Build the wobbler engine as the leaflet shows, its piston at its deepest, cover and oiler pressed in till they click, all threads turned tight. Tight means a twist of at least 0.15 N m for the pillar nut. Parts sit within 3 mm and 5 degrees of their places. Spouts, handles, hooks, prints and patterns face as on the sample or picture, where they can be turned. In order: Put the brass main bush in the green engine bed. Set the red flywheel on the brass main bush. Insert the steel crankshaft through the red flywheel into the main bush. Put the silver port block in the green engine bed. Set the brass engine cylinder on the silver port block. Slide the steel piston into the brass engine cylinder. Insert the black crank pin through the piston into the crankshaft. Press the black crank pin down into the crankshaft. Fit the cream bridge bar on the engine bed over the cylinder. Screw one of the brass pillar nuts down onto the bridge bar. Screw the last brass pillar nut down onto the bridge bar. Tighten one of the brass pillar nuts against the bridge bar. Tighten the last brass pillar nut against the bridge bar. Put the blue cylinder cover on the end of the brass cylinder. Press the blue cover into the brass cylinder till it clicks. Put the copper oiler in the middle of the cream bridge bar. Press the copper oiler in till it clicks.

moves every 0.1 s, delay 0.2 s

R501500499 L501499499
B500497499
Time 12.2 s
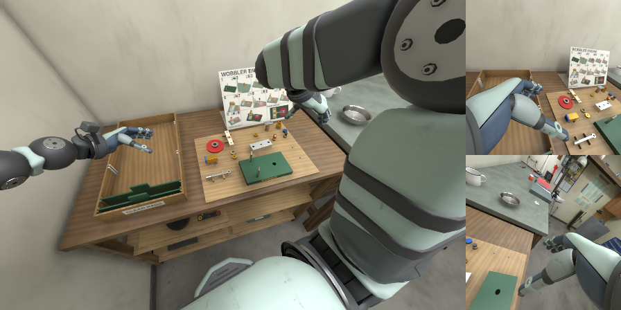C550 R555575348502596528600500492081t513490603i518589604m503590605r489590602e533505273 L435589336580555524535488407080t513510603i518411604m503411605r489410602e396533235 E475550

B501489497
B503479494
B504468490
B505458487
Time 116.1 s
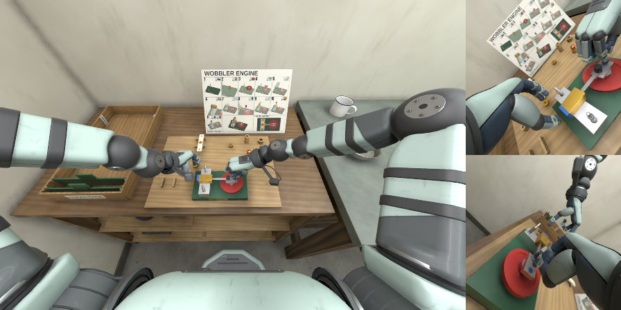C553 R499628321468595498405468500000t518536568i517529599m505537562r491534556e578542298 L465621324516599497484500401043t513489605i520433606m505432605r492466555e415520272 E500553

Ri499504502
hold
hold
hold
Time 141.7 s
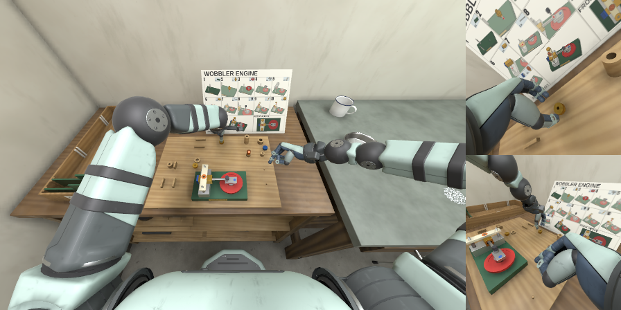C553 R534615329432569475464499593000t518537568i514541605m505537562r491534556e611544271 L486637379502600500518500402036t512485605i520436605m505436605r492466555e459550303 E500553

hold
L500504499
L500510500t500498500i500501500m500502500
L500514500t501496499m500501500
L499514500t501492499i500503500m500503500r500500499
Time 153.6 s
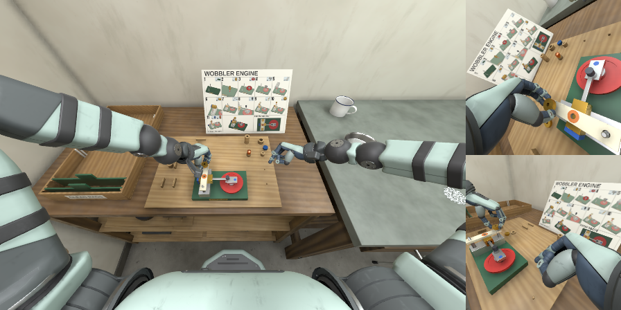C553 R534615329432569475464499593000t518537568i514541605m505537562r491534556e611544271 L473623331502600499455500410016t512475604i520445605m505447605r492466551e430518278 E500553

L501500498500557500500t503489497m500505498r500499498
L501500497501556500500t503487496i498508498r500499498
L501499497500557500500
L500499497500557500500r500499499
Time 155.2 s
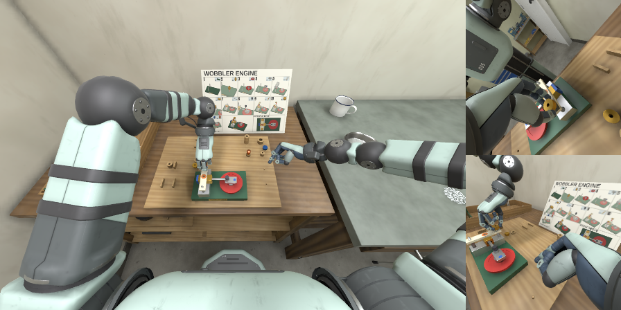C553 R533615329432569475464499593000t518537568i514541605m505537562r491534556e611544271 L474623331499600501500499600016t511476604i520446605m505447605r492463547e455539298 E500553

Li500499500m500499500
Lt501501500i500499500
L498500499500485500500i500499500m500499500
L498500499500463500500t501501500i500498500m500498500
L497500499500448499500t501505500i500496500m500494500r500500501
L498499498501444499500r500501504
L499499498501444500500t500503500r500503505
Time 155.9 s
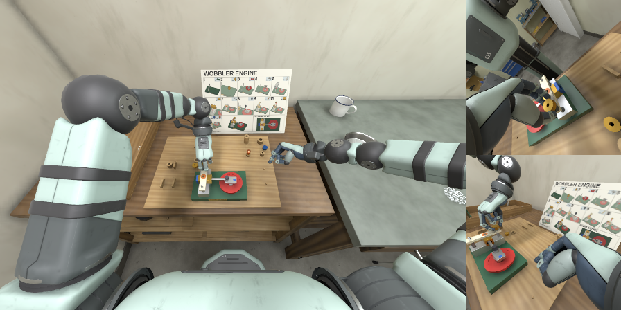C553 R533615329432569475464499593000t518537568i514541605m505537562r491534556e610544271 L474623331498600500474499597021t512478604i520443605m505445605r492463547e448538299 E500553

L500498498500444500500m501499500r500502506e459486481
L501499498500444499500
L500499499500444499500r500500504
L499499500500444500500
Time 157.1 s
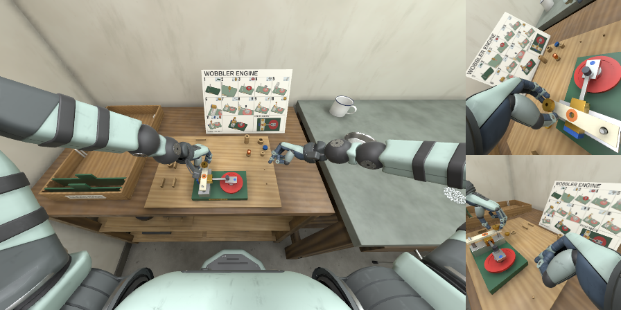C553 R534615329432569475464499593000t518537568i514541605m505537562r491534556e611544271 L474623331501600499460500408029t512482604i520440605m506440605r492466555e430518279 E500553

L497498499499447499500t500496500i500505500m500504500e558501505
L498498498500448499500t500496500i499500500m500504500
L499499498500466499500t500501500m500504500
L498499499500491500500m500504500
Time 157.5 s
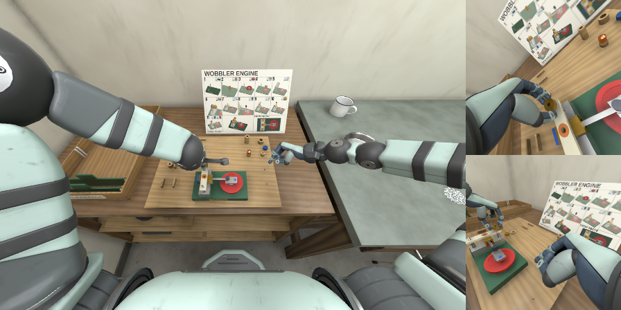C553 R534615329432569475464499593000t518537568i514541605m505537562r491534556e611544271 L474623331504600499532498405021t512478604i520444606m506444605r492466555e449518282 E500553

L498500500500521500500t501497499i500504499m500501499
L499501500501544501500t501490498i500507499m500503499r500500498
L500501499502551501500t501489498i500507499m500503499
L501500499501550500500m500503499r500500497e443504497
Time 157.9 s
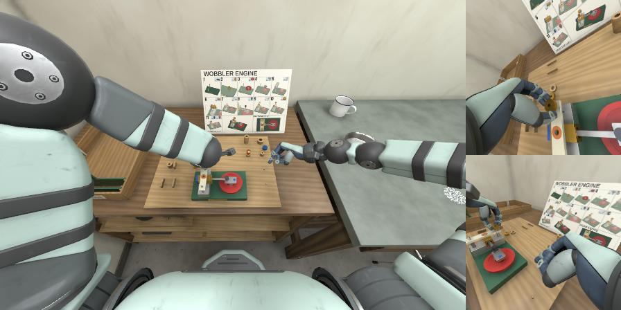C553 R533615329432569475464499593000t518537568i514541605m505537562r491534556e610544271 L473623331504600500547498412020t512478604i519444605m506447605r492466555e453519282 E500553

L502501499500549500500t501491498i499507498m500504498e452504494
L502501499500549500500r500500498e468503493
L502500498501550500500t502489497i499508498m499505498r500500498e473508498
L502500497501554500500t502487496i499508498r500500498
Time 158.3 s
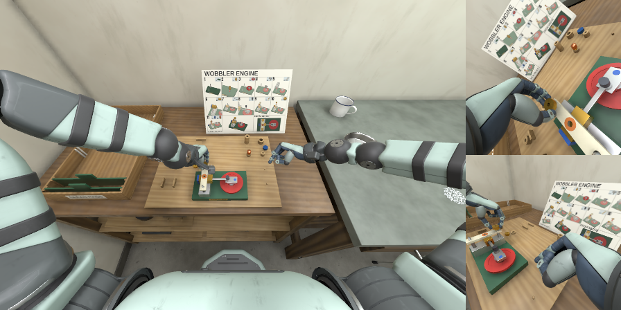C553 R534615329432569475464499593000t518537568i514541605m505537562r491534556e611544271 L474623331502600499476500403016t512475604i520445606m506447605r492466553e432519280 E500553

L501501497500557500500t503487496r500500498
L501500497500557500500r500500498
L501500497500557500500r500500498
L501500497500556500500
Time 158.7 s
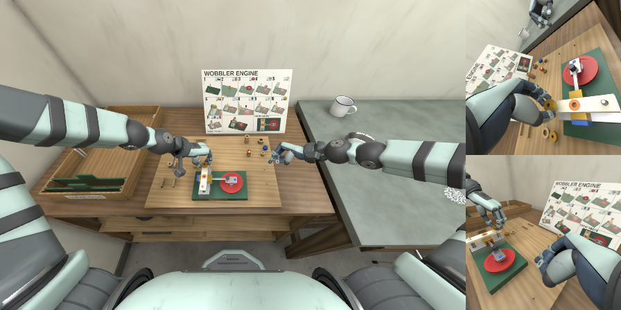C553 R534615329432569475464499593000t518537568i514541605m505537562r491534556e611544271 L474623331501600500416500446016t511475604i520446606m504448604r492466550e421523280 E500553

L500500497500556501500
L500500497500557501500i498508497r500499499
L499500497500557501500
L499500497499556501500
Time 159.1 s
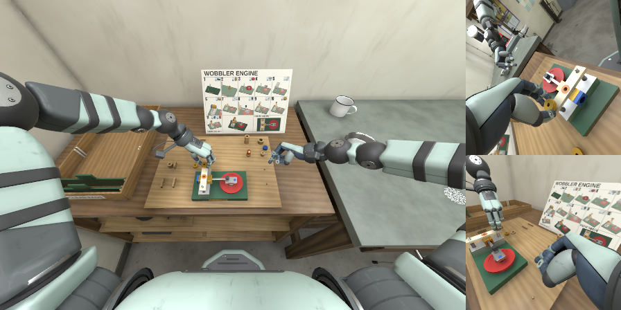C553 R534615329432569475464499593000t518537568i514541605m505537562r491534556e611544270 L474623331500600500404500527016t511475604i520445606m504448604r492466548e426530289 E500553

L499500497499557501500
L498500498500556501500r500499499
L498500498500547501500
L498500498500527501500
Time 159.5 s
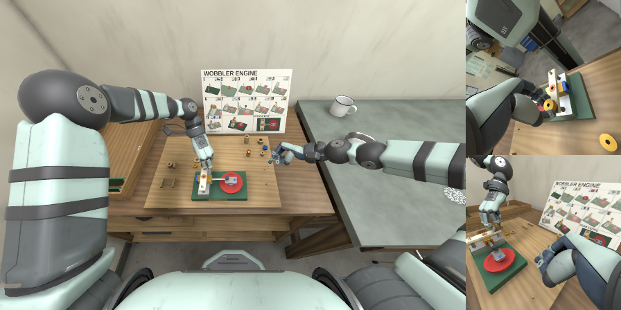C553 R534615328432569475464499593000t518537568i514541605m505537562r491534556e611544270 L474623331499600500456499590016t511475604i519445605m504448604r492465548e443537297 E500553

hold
hold
hold
Lt502492498i500505499m501502499
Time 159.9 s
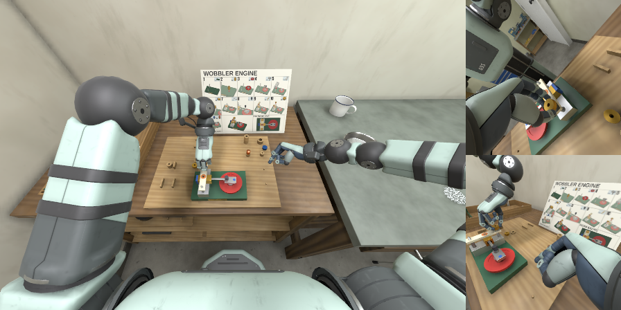C553 R533615329432569475464499593000t518537568i514541605m505537562r491534556e610544271 L474623331499600501500499600016t512476604i519445605m504448604r492464547e455539298 E500553

Lt501499500i500501500m500501500
Lt501500500i500499500m500499500
L498500499500495500500t500501500
L498500499501476500500i500499500m500499500
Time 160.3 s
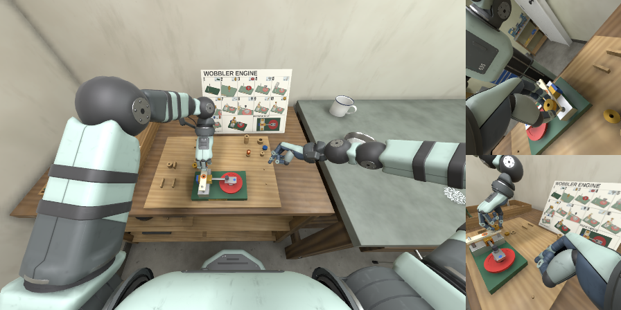C553 R533615329432569475464499593000t518537568i514541605m505537562r491534556e610544271 L474623330499600501500499600017t511476604i519445605m505448604r492464547e455539299 E500553

L498500499501455500500t501501500i500498500m500499500
L498499499500445500500t501503500i500496500m500496500
L499499499500442500500t501504500m500496500
L500499499500443500500t500502500i500498500
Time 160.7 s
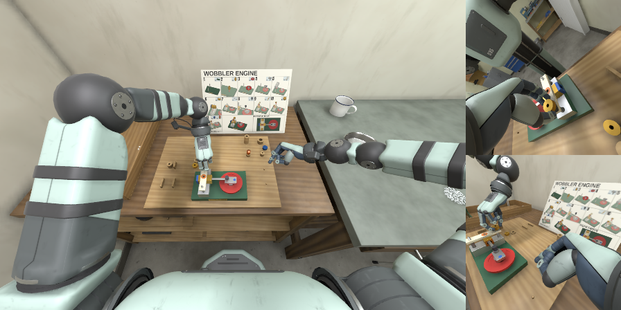C553 R533615329432569475464499593000t518537568i514541605m505537562r491534556e610544271 L474623331499600501468499595021t511478604i519444605m504446605r492464547e446537298 E500553

L500499498500444500500e459486480
L500499498501445500500m500499500r500501504
L500500499501444500500t501500500m501499500r500502505
L500500499500443500500t501501500m501499500r500502506
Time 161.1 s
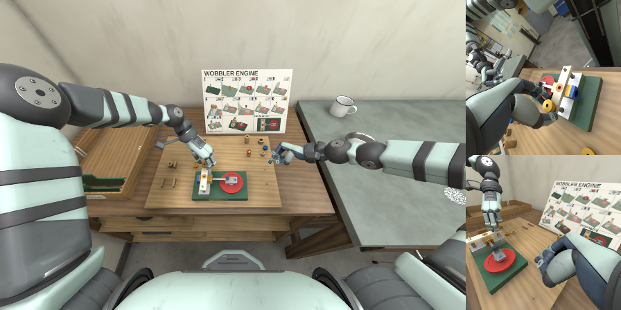C553 R534615329432569475464499593000t518537568i514541605m505537562r491534556e611544271 L474623331499600499407499538027t512481604i519441605m504442605r492464547e428531291 E500553

L500499500500444500500r500501505
L500499500501444500500m500499500
L500499500501445500500r500500502
L499499500500448500500e530485496
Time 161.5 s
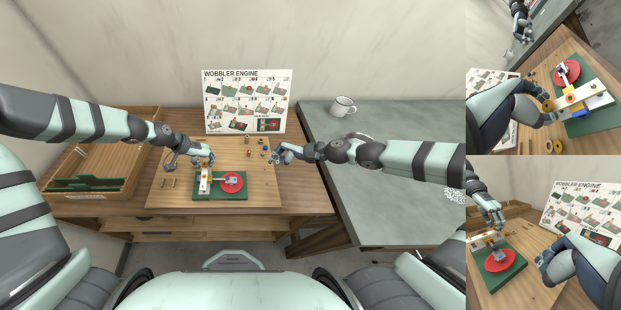C553 R534615329432569475464499593000t518537568i514541605m505537562r491534556e611544271 L474623331500600498410499456028t512481604i519441605m505441605r492466553e421525282 E500553

L499499500500449499500t500499500e529493503
L499499500500450499500t500496500i501504500m500504500e528501510
L498499499500451499500t500495500i501505500e540502512
L497498499500449499500i500505500m500504500
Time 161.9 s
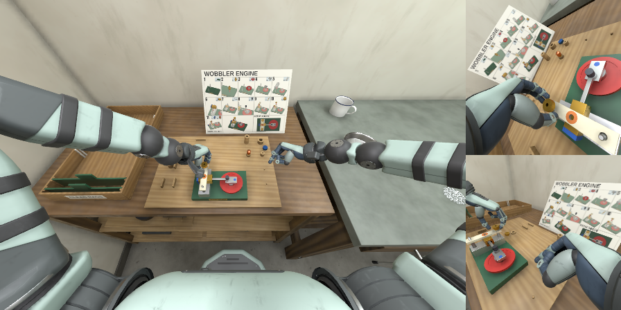C553 R534615329432569475464499593000t518537568i514541605m505537562r491534556e611544271 L473623331501600499458499409028t513482604i519441605m505440605r492466555e431519279 E500553

L498498499499445499500t500496500i499500500m500504500
L499499498499454500500t500501500i500499500m500504500e544507505
L499499498500475500500m500504500
L498500499500503500500t500498500i500502500m500501500
